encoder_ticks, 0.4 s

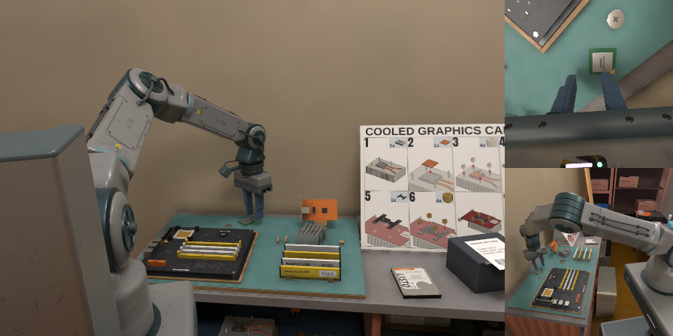R joints 3 67 -47 73 50 61 0, 615 -299 44, 0 0 -100, 84 54 -1, 33. Torso joints 544. Base. Camera -496 -168 547, 94 -11 -31, -14 -99 -6
2086,2813,1513,2881,2621,2738,2053,33,544,0,0,2048

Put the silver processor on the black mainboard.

2055,2811,1511,2895,2626,2732,2110,33,544,0,0,2048
